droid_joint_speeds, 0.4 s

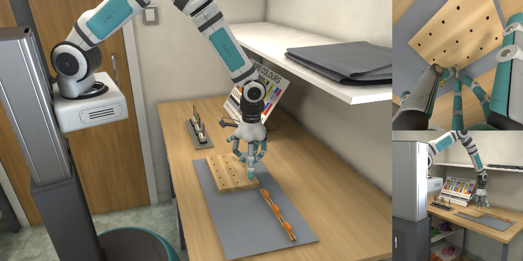R joints 32 46 101 0 33 -17, 512 -284 90, 0 0 -100, 97 -26 0, 19, tips 0 -17 147, 113 -37 130, 11 15 146, -10 14 147, -110 -36 131. Torso joints 774. Base. Camera 23 -912 630, 37 80 -48, 90 -44 -4

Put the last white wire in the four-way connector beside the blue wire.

[0.00, 0.01, 0.00, 0.00, 0.00, 0.00, 0.97, 0.000, 0.013, 0.000, 0.000, 0.000, 0.000, -0.005, -0.007, 0.001, 0.005, -0.009, 0.001, 0.000, 0.000, 0.000, 0.000, 0.000, 0.000, 0.000]
